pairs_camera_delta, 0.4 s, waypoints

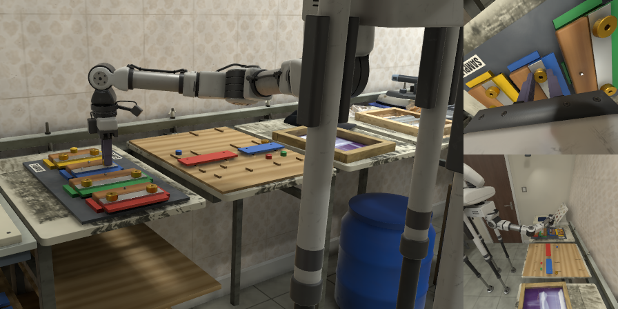R -338 12 1397, -2 96 29, 37 28 -89, 24. Base. Camera 478, 3 -96 -29

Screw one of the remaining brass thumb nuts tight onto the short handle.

position x=+0 y=+0 z=+0 rotation rx=+1.1 ry=-30.3 rz=-9.1 grip=+15
